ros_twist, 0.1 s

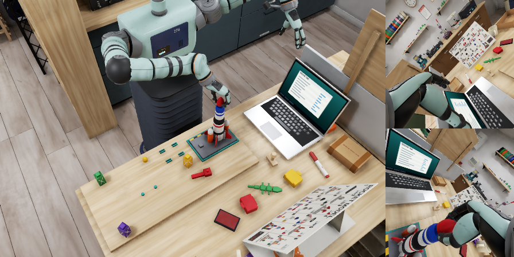R 433 13 276, 3 1 -100, 88 48 3, 23, tips 13 19 104, 18 56 105, 3 53 105. L 438 340 440, 0 0 -100, -100 0 0, 81, tips 13 10 103, 18 -89 104, 3 -90 105. Base. Camera 1097 -550 1254, -51 32 -80, 56 83 -2

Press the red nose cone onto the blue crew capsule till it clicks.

right_twist: {linear: {x: -0.001, y: -0.003, z: -0.020}, angular: {x: 0.00, y: 0.00, z: 0.00}}
right_gripper: {position: 0.008}
right_thumb: {thumb_x: 0.000, thumb_y: 0.000, thumb_z: 0.000}
right_index: {index_x: 0.000, index_y: 0.000, index_z: 0.000}
right_middle: {middle_x: 0.000, middle_y: 0.000, middle_z: 0.000}
left_twist: {linear: {x: 0.000, y: 0.000, z: 0.000}, angular: {x: 0.00, y: 0.00, z: 0.00}}
left_gripper: {position: 0.081}
left_thumb: {thumb_x: 0.000, thumb_y: 0.000, thumb_z: 0.000}
left_index: {index_x: 0.000, index_y: 0.000, index_z: 0.000}
left_middle: {middle_x: 0.000, middle_y: 0.000, middle_z: 0.000}
cmd_vel: {linear: {x: 0.000, y: 0.000}, angular: {z: 0.00}}
